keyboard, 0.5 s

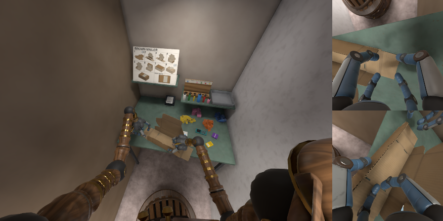R 64 925 454, -56 75 35, 50 -4 86, 132, tips 0 -74 179, -13 0 156, -2 78 178, -47 1 178. L -214 909 557, 24 97 -5, -89 20 -42, 72, tips 0 46 179, 46 0 179, 0 -46 179, -46 0 179. Base. Head -8 47. Camera 973, 0 74 67, 100 0 0

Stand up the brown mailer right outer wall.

R> d4 f2 s8 i5 q7 l3 z12 thumb 0 -20 0 middle 6 -1 2 ring 4 3 0 L> x1
